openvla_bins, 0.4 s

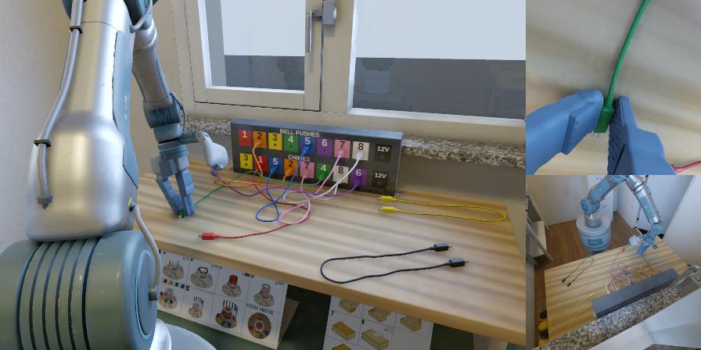R -186 86 926, 20 96 20, 91 -11 -40, 12. Base. Camera 460, -3 -91 -40

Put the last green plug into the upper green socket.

127 122 125 128 128 128 0 128 128 128
